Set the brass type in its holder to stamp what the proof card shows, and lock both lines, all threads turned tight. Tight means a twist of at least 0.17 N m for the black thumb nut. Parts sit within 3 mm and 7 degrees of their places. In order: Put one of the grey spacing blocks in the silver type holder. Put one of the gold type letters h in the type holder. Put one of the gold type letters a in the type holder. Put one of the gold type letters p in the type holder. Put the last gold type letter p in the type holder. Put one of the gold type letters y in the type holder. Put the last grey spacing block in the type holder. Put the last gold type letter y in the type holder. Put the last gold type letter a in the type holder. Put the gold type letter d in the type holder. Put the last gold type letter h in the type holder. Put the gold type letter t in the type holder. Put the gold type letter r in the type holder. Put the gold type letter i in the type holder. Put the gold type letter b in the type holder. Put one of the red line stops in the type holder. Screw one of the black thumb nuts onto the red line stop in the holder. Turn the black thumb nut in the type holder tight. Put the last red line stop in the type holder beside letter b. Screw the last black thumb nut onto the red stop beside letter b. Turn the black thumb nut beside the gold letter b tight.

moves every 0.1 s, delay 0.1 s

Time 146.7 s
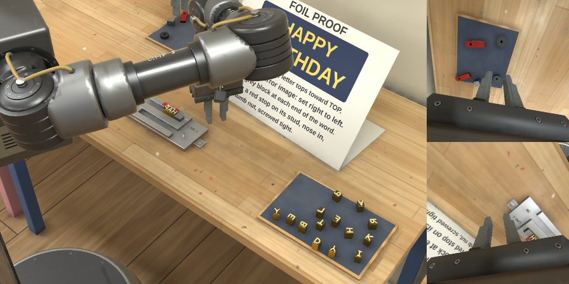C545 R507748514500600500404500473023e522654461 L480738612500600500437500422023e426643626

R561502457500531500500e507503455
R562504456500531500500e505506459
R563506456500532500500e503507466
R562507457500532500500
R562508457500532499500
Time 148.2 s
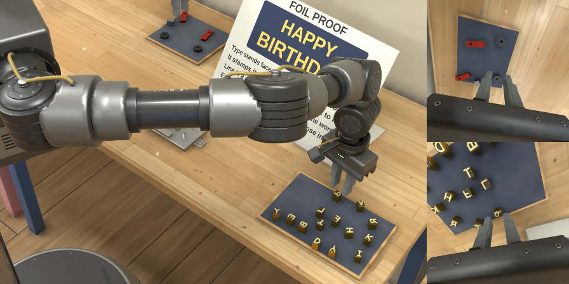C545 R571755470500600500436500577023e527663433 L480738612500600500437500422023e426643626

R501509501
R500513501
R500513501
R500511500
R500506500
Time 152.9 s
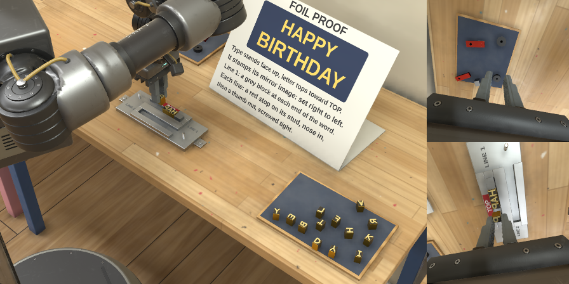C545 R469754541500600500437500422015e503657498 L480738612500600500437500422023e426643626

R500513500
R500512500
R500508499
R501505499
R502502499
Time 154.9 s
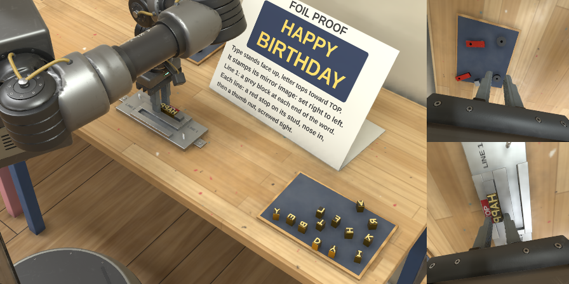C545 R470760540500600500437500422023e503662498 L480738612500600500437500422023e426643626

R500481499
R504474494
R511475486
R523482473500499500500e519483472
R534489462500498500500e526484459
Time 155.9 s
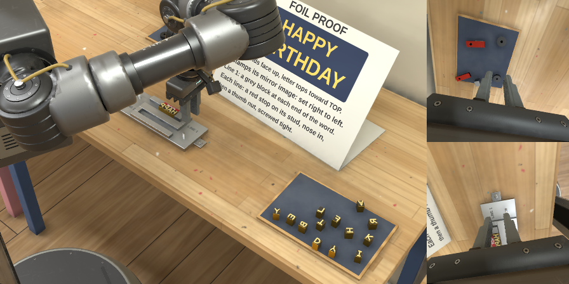C545 R492747515500600501441501419023e519651468 L480738612500600500437500422023e426643626

R547498446499497500500e513494433
R547499446500497500500e508496433
R547501445500497500500e503499437
R547502445500497500500
R547503445499497500500
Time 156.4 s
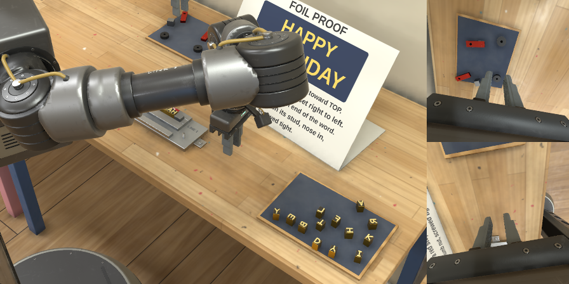C545 R515747489500600500445500416023e525649436 L480738612500600500437500422023e426643626

R547504446499497500500
R547505446499497499500
R547506447500497499500e491503459
R547507446500497499500e491508464
R546508446500497500500e492513469
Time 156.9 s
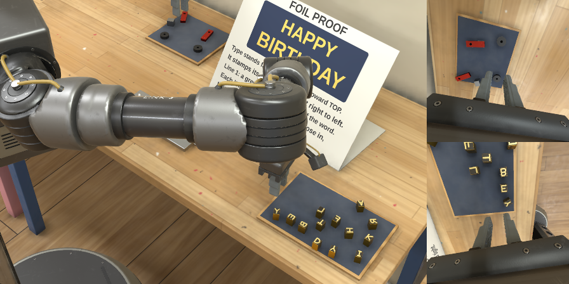C545 R539749462500600500450500414023e522651411 L480738612500600500437500422023e426643626

R545510447500497500500
R541510453500497499500
R535508461499497499500e498514490
R524506473e500513496
R514504484e500506498
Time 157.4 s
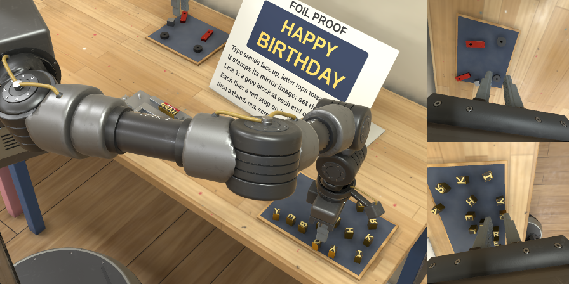C545 R560754438500600500454500411023e519657400 L480738612500600500437500422023e426643626

R507502493
hold
hold
hold
hold
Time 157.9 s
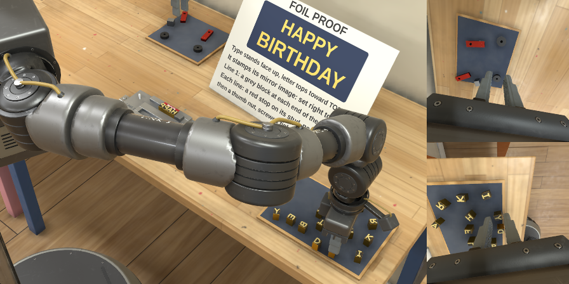C545 R563755433500600500454500411023e519659400 L480738612500600500437500422023e426643626

R500504500
R501508500500499500500
R501512500
R500513500
R500511500
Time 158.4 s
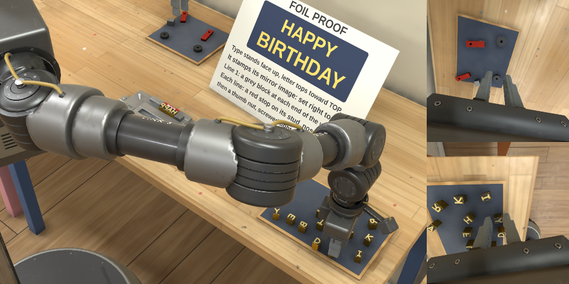C545 R564758433500600500455499411023e520661401 L480738612500600500437500422023e426643626

R500507500
hold
hold
R499499500500500500477
hold
R500500500
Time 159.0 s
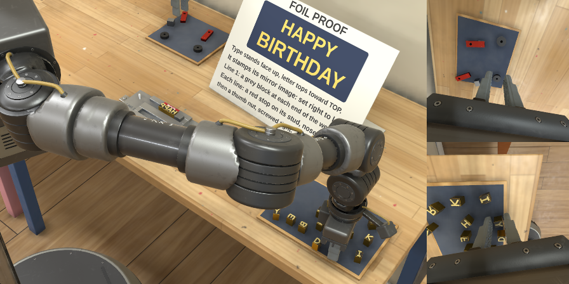C545 R564761433500600500455500411023e520663401 L480738612500600500437500422023e426643626

hold
hold
hold
R500490500
R499480501
R495474506501496500500
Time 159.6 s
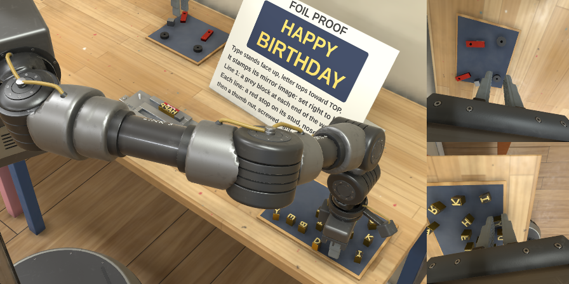C545 R564758433500600500455500411015e520662401 L480738612500600500437500422023e426643626

R487475513500490500500
R476480527500479500500
R466487539500470500500
R458492549500463500500e504487515
R453493553500460501500e506486522
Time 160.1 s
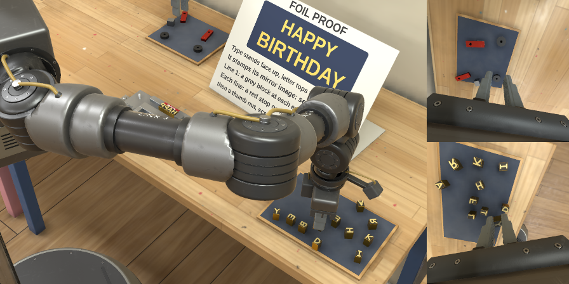C545 R553749445501600500485500401015e519656400 L480738612500600500437500422023e426643626

R451493555500458501500e508486530
R450494556500457501500
R451495556500457500500
R451497556500458501500
R451498557500457501500
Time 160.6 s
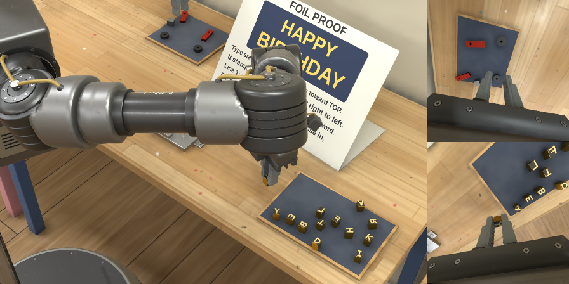C545 R530746472501600500554499416015e523650416 L480738612500600500437500422023e426643626

R450500557500457501500e504494561
R451501556500458500500e500494564
R451501555500458500500e495496568
R451502555500458501500e490499569
R451503555500458501500e486500568
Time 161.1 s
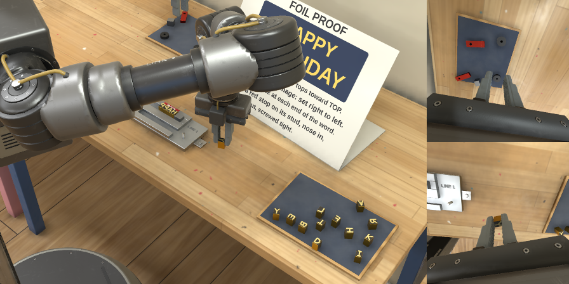C545 R505746500501600499597499474015e524647447 L480738612500600500437500422023e426643626

R452505555500459500500e480502569
R451506556501458500500e475504568
R451508555501458500500e470505565
R453508553500459500500e466505561
R457508548500463500500e465505554
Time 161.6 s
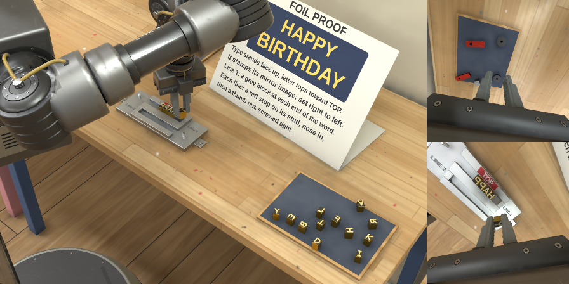C545 R481749527500600500589500545015e513648481 L480738612500600500437500422023e426643626

R465507540500469500500e469505542
R475505528501478501500e477504528
R484503517501486501500
R493501508501493500500
R498501502
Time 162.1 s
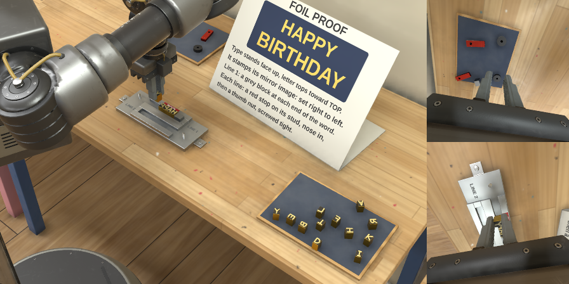C545 R467752542500600500563500577015e499650500 L480738612500600500437500422023e426643626

R500500500500500500500
hold
hold
R500503499
R500506498
R500510498
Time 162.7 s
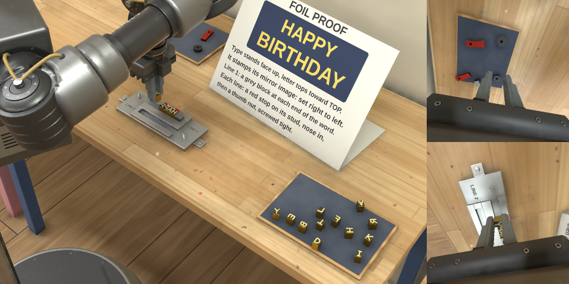C545 R467753542500600500563500578015e498651501 L480738612500600500437500422023e426643626

R501512499
R501513500
R500512500
R500508499
R501505499
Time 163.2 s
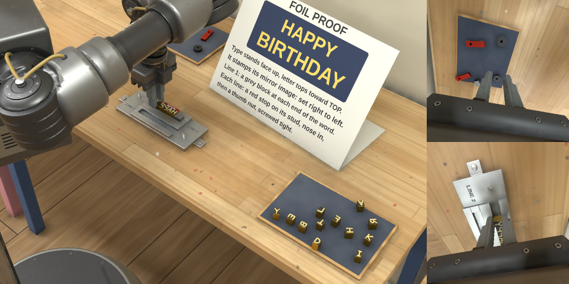C545 R467759542500600500563500578015e499655502 L480738612500600500437500422023e426643626

R502502498
R502501498
hold
hold
R500500499500500500510
R500500499500500500508
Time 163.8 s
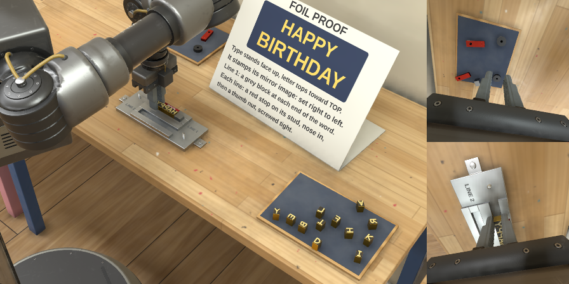C545 R468760542500600500563500578015e499656501 L480738612500600500437500422023e426643626

hold
hold
R500500500
hold
hold
hold
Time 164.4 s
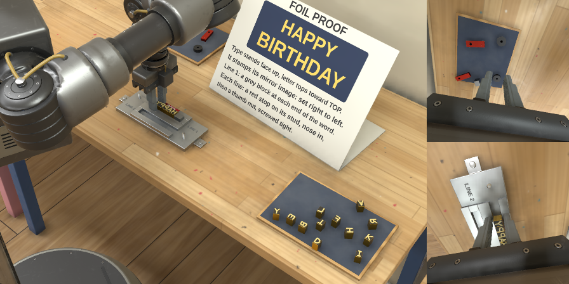C545 R468760542500600500563500578023e499656501 L480738612500600500437500422023e426643626

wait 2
R500490500 L499501502500499500503
R501480499 L498502504500497500500
R505473495 L496505508500495500500
R512473488 L495507512501492500500
R524477476 L494509515501491500500
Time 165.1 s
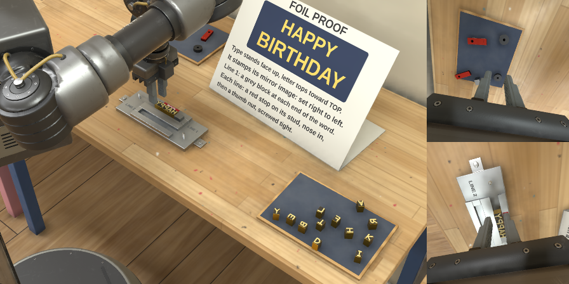C545 R469752540500600500563500578023e500652499 L479739614500600500441500419026e425644627

R536482466 L494510516500490500500
R545485457500501500500 L494510515500489500500
R549485453e528482444 L494510515500489500500
R550486451 L493511516500489500500
R550487451 L492512516500490500500
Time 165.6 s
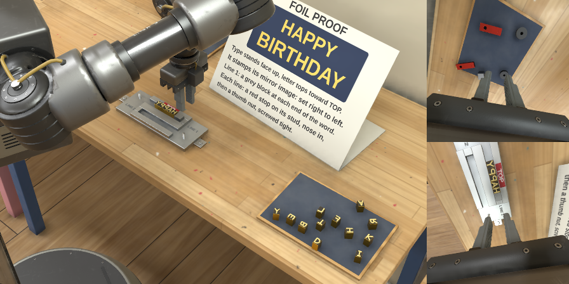C545 R489743522500600501564499577023e513642479 L476744622500600500456500410026e422648630

R551489450499501500500 L492512516500490500500
R552490450 L494512516500489500500
R552493450e509493441 L494512515500489500500
R552494449e505494443 L494512515501490500500
R552495449 L494511513501491499500
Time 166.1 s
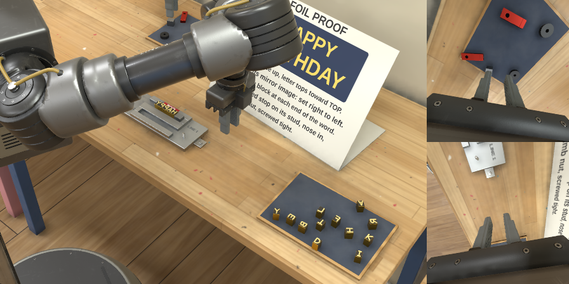C545 R514739498500600500564500577023e521638448 L473750630499600500473500404026e419653633

R550496452500501500500e502506449 L495509511500492499500
R545498456e501511456 L497506508500494500500
R538500463e500510466 L498504505
R527501474 L499502502500499500500
R517500484
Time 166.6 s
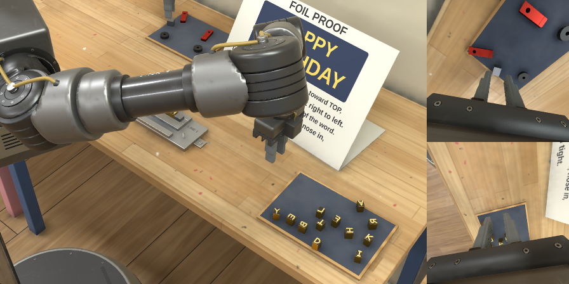C545 R536738476499600501565500576023e522640424 L471754634500600500483500401026e417656635

R507500493
R502499498
hold
hold
L500505500500504500500
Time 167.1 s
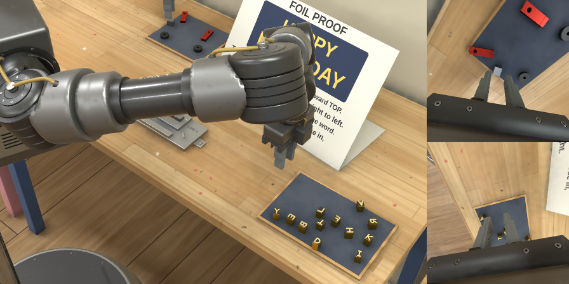C545 R539738473500600500565500576023e522641421 L471754634500600500483500401026e416656635

L500510502500508500500
L500514502500507500500
L501514501500504500500
L500510500
L500506500
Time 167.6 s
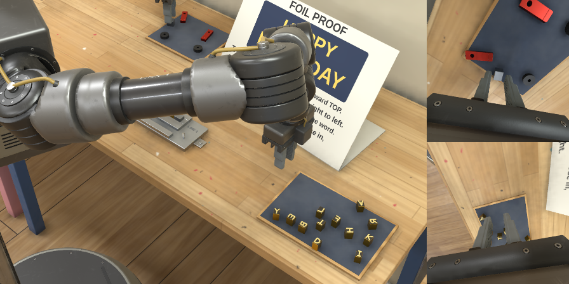C545 R539738473500600500565500576023e522641421 L471759635500600500475500403026e418659635

hold
hold
R500500500
L500500499500500500474
hold
hold
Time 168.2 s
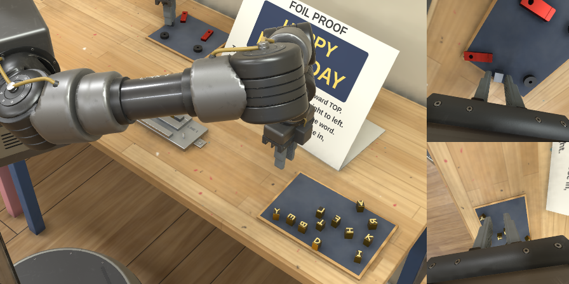C545 R539738473500600500565500576023e522641421 L471760635500600500475500403026e418660634

hold
hold
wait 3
L500490500
L500480499
L499474493
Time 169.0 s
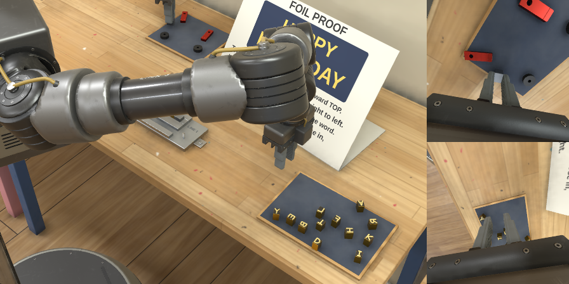C545 R539738473500600500565500576023e522641421 L471758635500600500475500403015e418659635

L498475484500502500500
L497482469500504500500
L497489455500506500500e505488495
L496494443500508500500
L496495438500509501500
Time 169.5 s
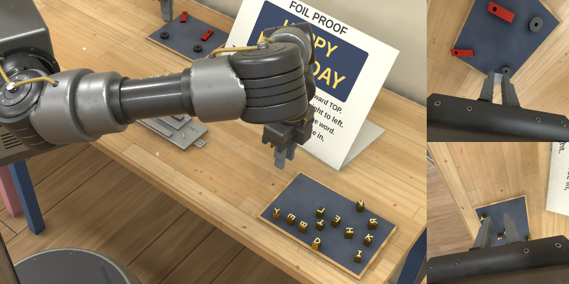C545 R539738473500600500565500576023e522641421 L470749621500600501469501405015e417652634

L495496435499509501500
L494498434499509501500
L495499435499509500500
L495501435500509500500e534498474
L495502434500509500500e538499468
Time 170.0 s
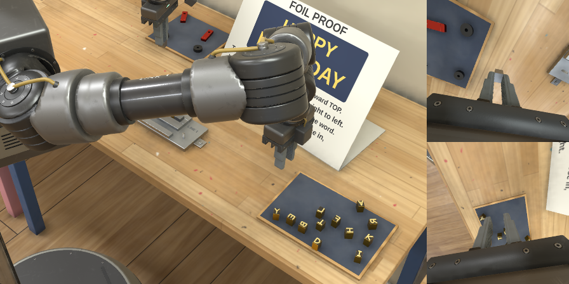C545 R539738473500600500565500576023e522641421 L468748589500600500455500411015e427650627

L495503435500509500500e538500465
L495505435499509500500
L495507436499509500500
L496507444499508500500
L496506452500506500500
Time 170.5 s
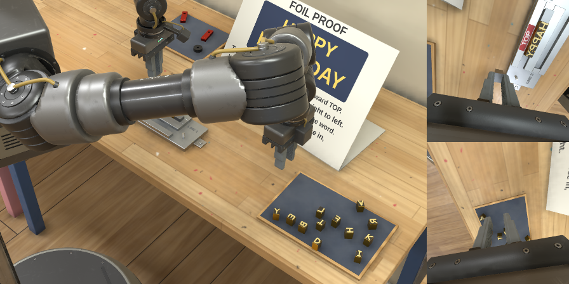C545 R539738473500600500565500576023e522641421 L466750557500600500442500419015e446652609

L497505467500504500500
L498503479500503500500
L500501491
L500500497
hold
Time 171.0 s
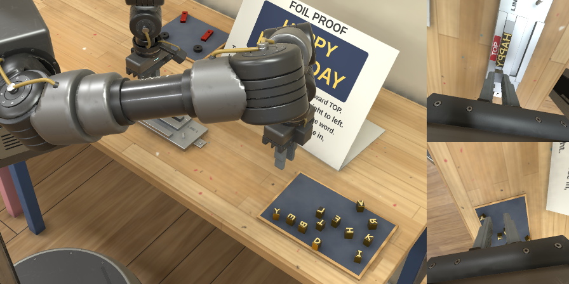C545 R539738473500600500565500576023e522641421 L465752544500600501437500422015e455654597

hold
hold
L499503501
L499506501
L499511501
L499513500
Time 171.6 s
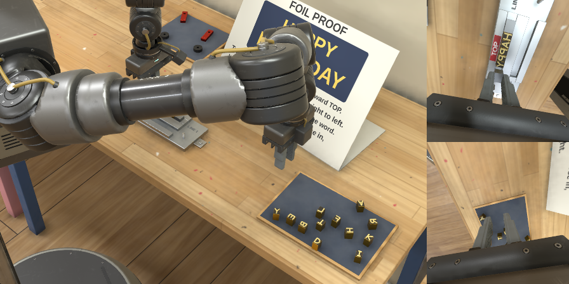C545 R539738473500600500565500576023e522641421 L465754544500600500437500422015e455655597

L499513500
L500511500
L501508500
L501505499
L501502498
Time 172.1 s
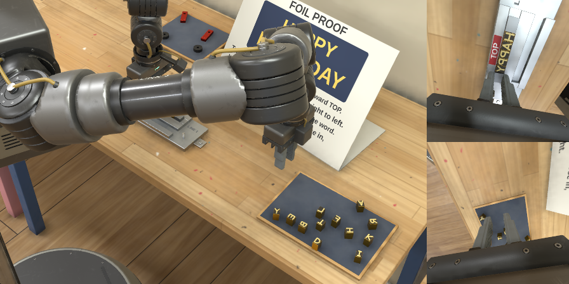C545 R539738473500600500565500576023e522641421 L465759545500600500437500422015e456660597

L502501498
hold
hold
L500500500499500500510
L500500500499500500508
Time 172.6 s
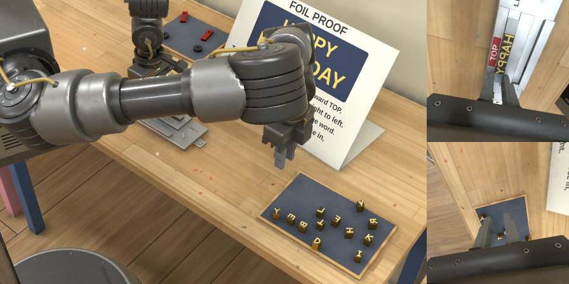C545 R539738473500600500565500576023e522641421 L465759544500600501437500422015e456661596

hold
hold
L500500500
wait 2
R500501499500506500500 L500490500e500487497
R499503497500514500500 L499480501e498480499
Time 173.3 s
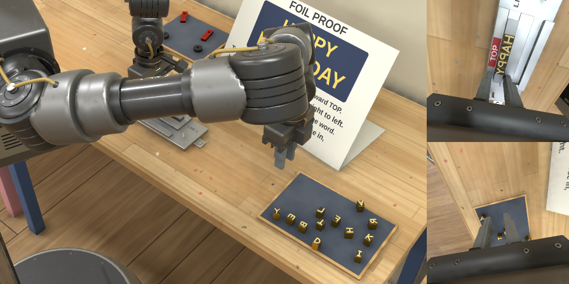C545 R539738473500600500565500576023e522641421 L465760544500600500437500422023e456661597

R498505494500526500500 L497473507
R497508491500538500500 L492473516
R497510490500547500500 L486476533
R497511489500551500500 L480481547
R497511489499553500500 L474484559
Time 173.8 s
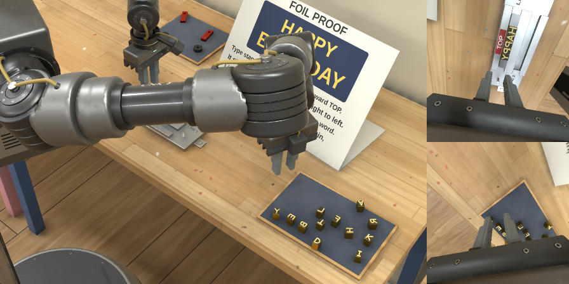C545 R539741470500600500593500536023e522645417 L463748550500600500437500422023e451651603

R496511489500555500500e500511489 L471485566e443485555
R496511489500554499500 L470486568
R497512488500555499500 L469488569
R497512488500554500500 L469490567
R497512489500554500500 L470493567
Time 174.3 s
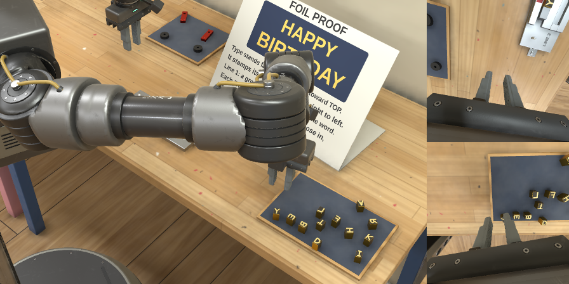C545 R537746464500600500585500448023e522651411 L449741582500600499437500422023e422645629

R497513489500555500500e499511490 L473496561e434503526
R497512490500553500500 L478498550
R498511491500547500500 L485499535
R499510491500540500500 L491499523
R500507494500528500500 L497499510
